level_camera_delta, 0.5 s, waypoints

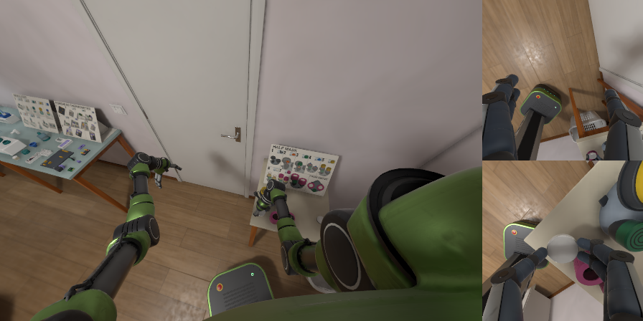R 126 966 362, 0 100 0, 79 0 61, 45, tips 0 -32 146, 12 30 147, -12 30 147. L -419 801 507, -1 100 4, 63 -3 78, 126, tips 0 75 145, 12 -74 147, -12 -74 147. Base. Camera 1832, 0 79 62, 100 0 0

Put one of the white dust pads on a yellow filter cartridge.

R525439600500543500497t500501500i500499500m500498500 L500501501 B500500500
